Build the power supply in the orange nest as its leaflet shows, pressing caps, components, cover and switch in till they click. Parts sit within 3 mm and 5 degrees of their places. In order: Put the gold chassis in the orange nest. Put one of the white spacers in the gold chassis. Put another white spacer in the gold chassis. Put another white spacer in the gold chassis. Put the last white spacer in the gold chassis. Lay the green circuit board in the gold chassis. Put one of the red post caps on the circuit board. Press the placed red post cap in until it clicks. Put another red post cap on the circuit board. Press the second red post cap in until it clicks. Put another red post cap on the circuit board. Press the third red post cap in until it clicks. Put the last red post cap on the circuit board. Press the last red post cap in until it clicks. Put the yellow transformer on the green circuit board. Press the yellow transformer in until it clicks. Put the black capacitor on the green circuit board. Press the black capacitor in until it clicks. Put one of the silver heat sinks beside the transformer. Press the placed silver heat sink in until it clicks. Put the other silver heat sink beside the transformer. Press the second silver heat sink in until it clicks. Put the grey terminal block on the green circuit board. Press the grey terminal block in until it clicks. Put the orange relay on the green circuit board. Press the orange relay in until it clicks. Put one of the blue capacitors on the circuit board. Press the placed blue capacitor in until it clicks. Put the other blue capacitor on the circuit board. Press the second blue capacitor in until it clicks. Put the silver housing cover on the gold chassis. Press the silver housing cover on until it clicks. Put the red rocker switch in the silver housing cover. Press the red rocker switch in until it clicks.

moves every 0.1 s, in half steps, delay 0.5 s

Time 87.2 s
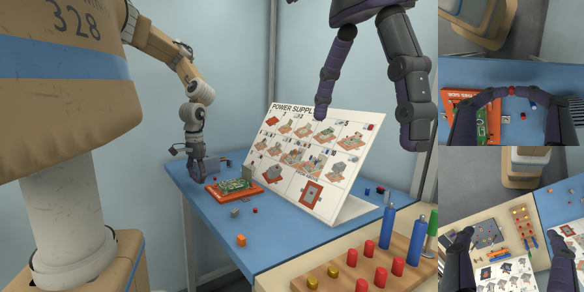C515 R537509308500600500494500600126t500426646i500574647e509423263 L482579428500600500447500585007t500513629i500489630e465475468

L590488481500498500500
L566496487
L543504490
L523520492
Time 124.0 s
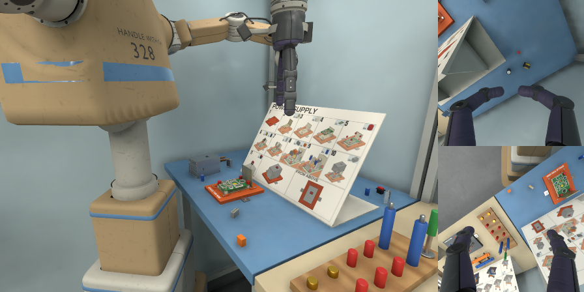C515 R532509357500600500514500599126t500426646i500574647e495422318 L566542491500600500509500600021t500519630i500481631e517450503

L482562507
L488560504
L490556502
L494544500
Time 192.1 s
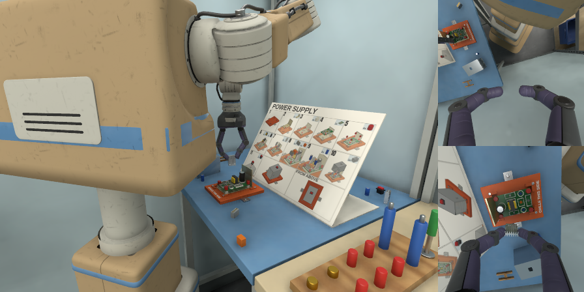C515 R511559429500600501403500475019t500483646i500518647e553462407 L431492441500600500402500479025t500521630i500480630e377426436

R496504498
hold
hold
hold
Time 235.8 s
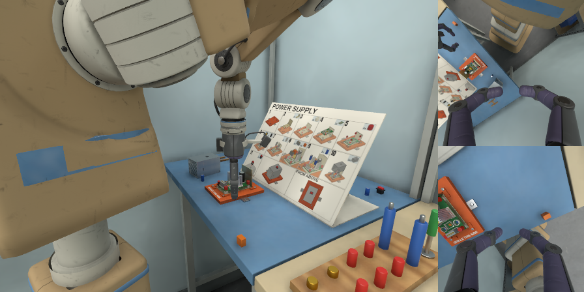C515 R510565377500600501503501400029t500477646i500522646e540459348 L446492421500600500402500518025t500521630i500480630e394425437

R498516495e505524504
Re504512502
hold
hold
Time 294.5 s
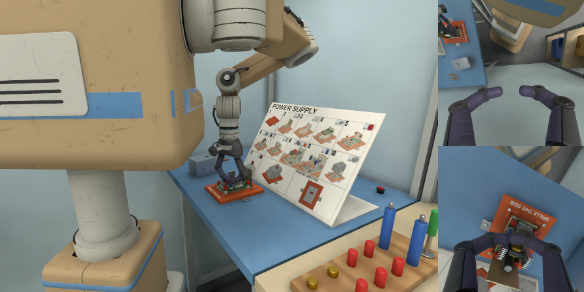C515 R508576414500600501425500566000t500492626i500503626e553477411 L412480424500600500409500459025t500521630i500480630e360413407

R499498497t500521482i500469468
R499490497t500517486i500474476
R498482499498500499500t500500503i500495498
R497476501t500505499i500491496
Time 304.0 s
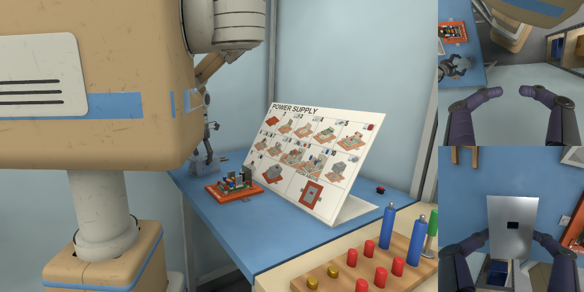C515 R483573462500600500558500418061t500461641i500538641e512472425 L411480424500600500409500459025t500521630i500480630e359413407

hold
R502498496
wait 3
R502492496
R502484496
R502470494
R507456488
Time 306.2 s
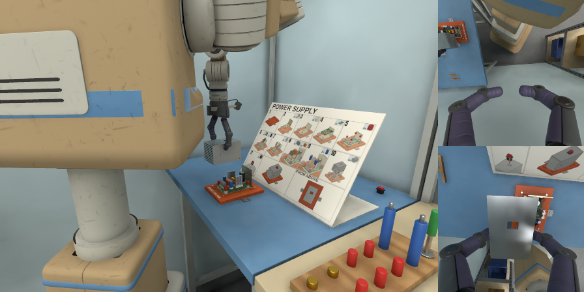C515 R504549430499600501548501412060t500461641i500538641e550454410 L412480424500600500409500459025t500521630i500480630e359413407

hold
R499496497
hold
hold
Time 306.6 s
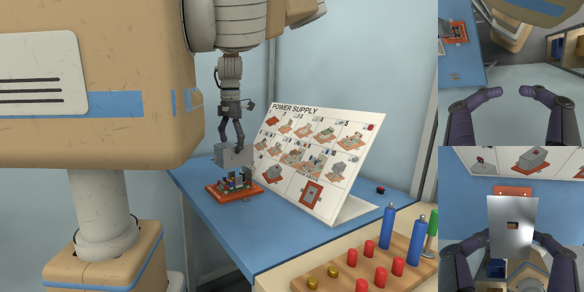C515 R510550421500600500545500411060t500461641i500538641e555455407 L412480424500600500409500459025t500521630i500480630e359413408

hold
hold
hold
hold
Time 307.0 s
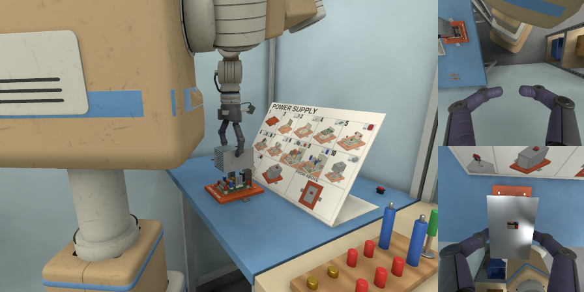C515 R510551421500600500545500411060t500461641i500538641e554456407 L412480424500600500409500459025t500521630i500480630e359413407

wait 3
R498498495508500501500
R499500491516500504500
R501502487515500506500
R503504488511500505500
R501506492507500503500
R500506496506500502500
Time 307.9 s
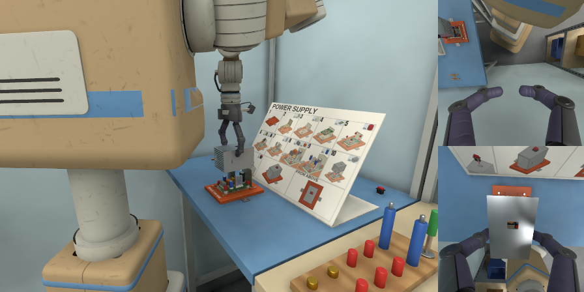C515 R510552421499600502545502411060t500461641i500538641e555456407 L412480424500600500409500459025t500521630i500480630e359413407

R497504497
R497502497
R498500499
R497498503
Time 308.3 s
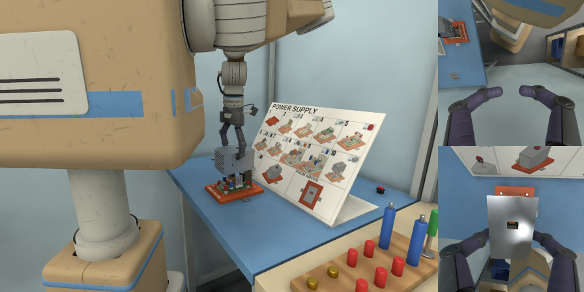C515 R510553419496599511545512411060t500461641i500538641e559458404 L412480424500600500409500459025t500521630i500480630e359413407

R497496503496500498500
R495498502493500497500
R495498502493500495500
R495500502493500495500
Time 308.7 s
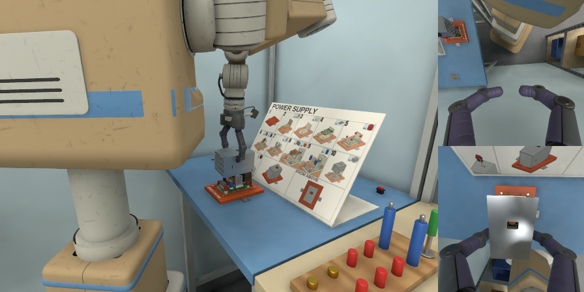C515 R510554419495599512545513411060t500461641i500538641e559460404 L412480424500600500409500459025t500521630i500480630e359413408

R495500502493500497500
R497500501493500497500
R498500499
R498500499499500497500
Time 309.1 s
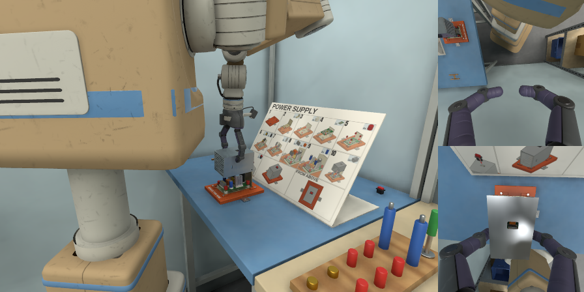C515 R510555420497600508545508411060t500461641i500538641e557459406 L412480424500600500409500459025t500521630i500480630e359413407

hold
hold
R499496497500500500500
hold
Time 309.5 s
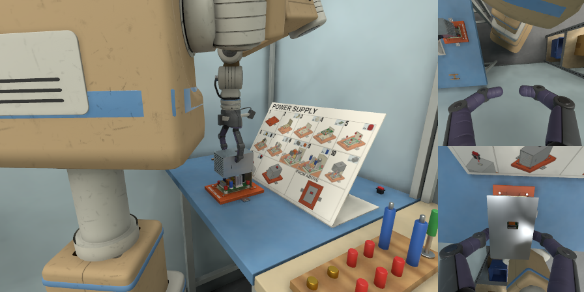C515 R509556421499600503545503411060t500461641i500538641e555460408 L412480424500600500409500459025t500521630i500480630e359413407

hold
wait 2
R496496498
hold
hold
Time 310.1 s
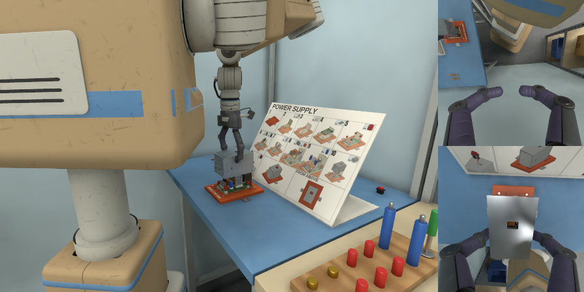C515 R509556421500600503545503411060t500461641i500538641e554460409 L412480424500600500409500459025t500521630i500480630e359413407

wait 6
R498514499
R498530499498500499500
R499536497
R499532497499500502500
R499526497
R499520497500500500500e496512505
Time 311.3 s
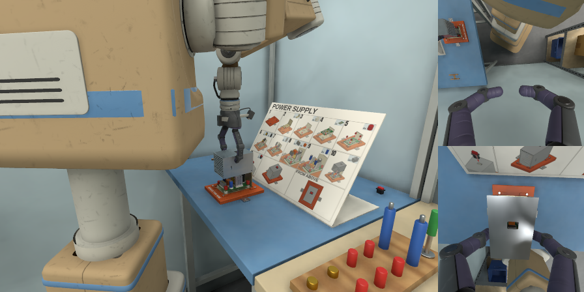C515 R509556421500600503545503411060t500461641i500538641e554461409 L412480424500600500409500459025t500521630i500480630e359413407

R499514497e493506506
R499510497
hold
hold
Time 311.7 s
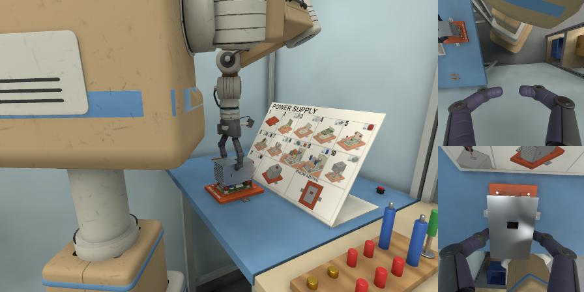C515 R509564421500600502545502411060t500461641i500538641e553466410 L412480424500600500409500459025t500521630i500480630e359413407

hold
hold
hold
hold
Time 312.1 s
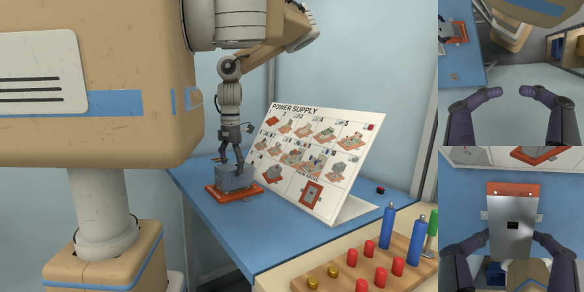C515 R509567421500600501545501411060t500461641i500538641e553468411 L412480424500600500409500459025t500521630i500480630e359413408

hold
Rt500538485i500448471
hold
R499500497498500499500
hold
R497502497
R497502497
R499502497500502500500
R498504499
R499506497
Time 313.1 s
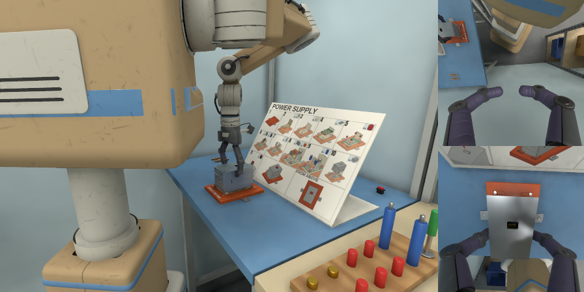C515 R509568421500600501545501411060t500461641i500538641e552468411 L412480424500600500409500459025t500521630i500480630e359413408

R499508497
R499512497
R499516497
R499522497t500539484i500449475
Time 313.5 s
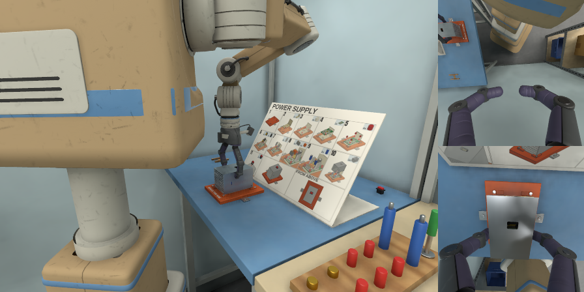C515 R509569421500600501544501410060t500461641i500538641e552469412 L412480424500600500409500459025t500521630i500480630e359413408

R499526497
R500496500500500500500
hold
hold
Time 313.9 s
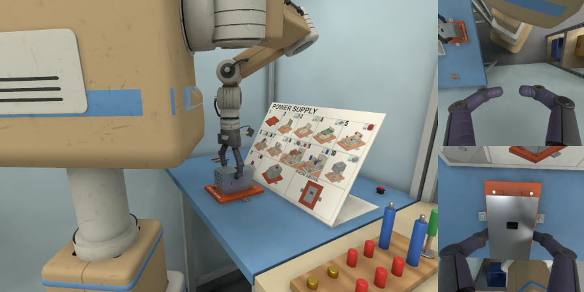C515 R509570421500600501544501410060t500461641i500538640e552470412 L412480423500600500409500459025t500521630i500480630e359413408

hold
hold
R499496497
R500496496t500531490i500459485
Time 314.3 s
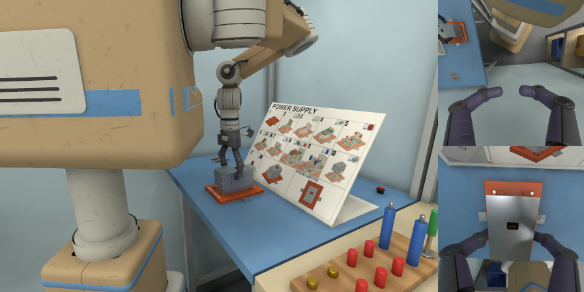C515 R509570421500600501544501410060t500461641i500538640e552470411 L412480424500600500409500459025t500521630i500480630e359413408

R498496495502498501500t500511498i500484498
R498494495t500499501i500501502
R499494497t500497504i500503505
Rt500496503i500504506
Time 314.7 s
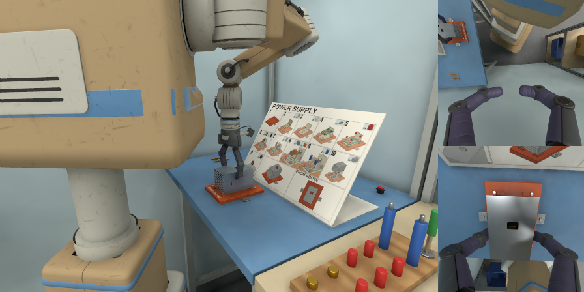C515 R509570421500600501544501410060t500461641i500538640e552470411 L412480424500600500409500459025t500521630i500480630e359413408

Rt500495503i500506505
Rt500495502
Rt500498501
Ri500501500
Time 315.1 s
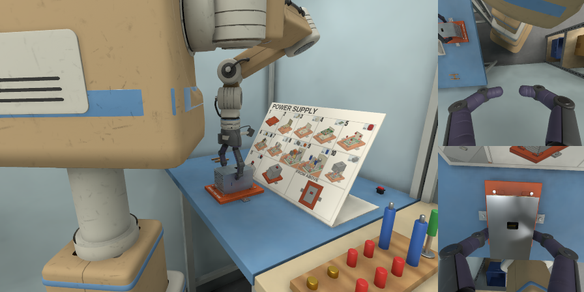C515 R509570421499600502545502411066t500458643i500541642e553470411 L412480424500600500409500459025t500521630i500480630e359413408

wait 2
R502478501498500499500
R506462502
R506462502498500499500
R504474502t500504497i500495496
Rt500509492i500489488
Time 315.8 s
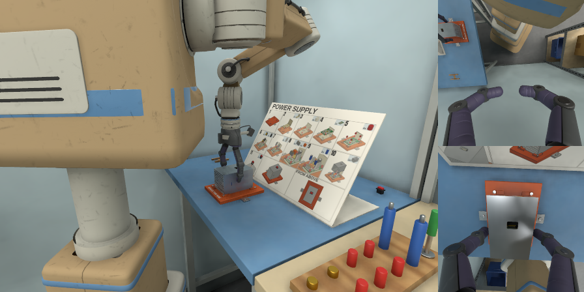C515 R509570421499600502545502411076t500453646i500547647e553470411 L412480424500600500409500459025t500521630i500480630e359413408

Rt500512486i500488486
Rt500512487i500488488
Rt500509491i500490493
Ri500496497
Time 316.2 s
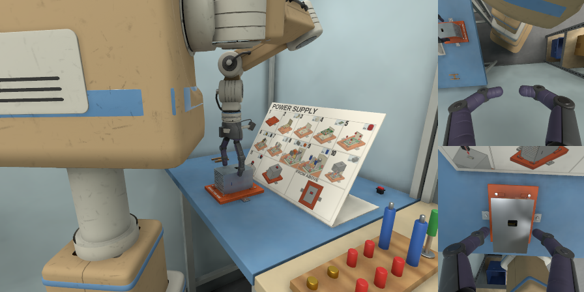C515 R510564421500600501545501411076t500453646i500547647e554466410 L412480424500600500409500459025t500521630i500480630e359413408

Ri500498499
Rt500502500i500498500
Rt500498505i500492498
Rt500498503i500498500
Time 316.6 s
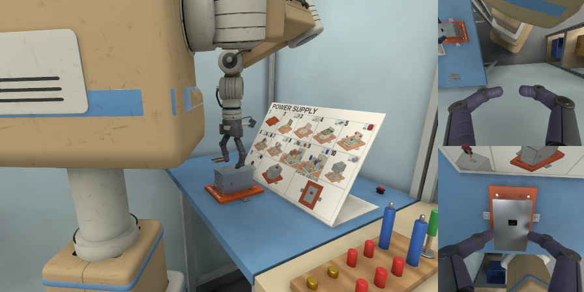C515 R511563422500600500545500411047t500468632i500532633e554465410 L412480424500600500409500459025t500521630i500480630e359413408

Rt500502499
hold
R499498497
R499504497
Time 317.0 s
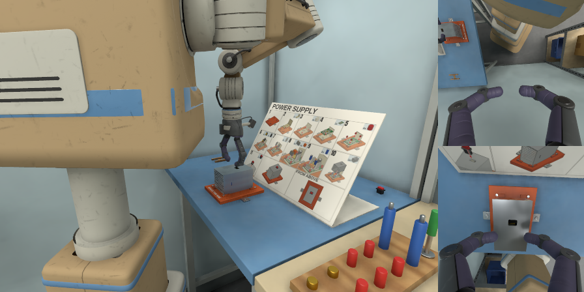C515 R511563422500600500545500411039t500472630i500527631e554465410 L412480424500600500409500459025t500521630i500480630e359413408

R499510497
R499512497
R498510499
R498508499
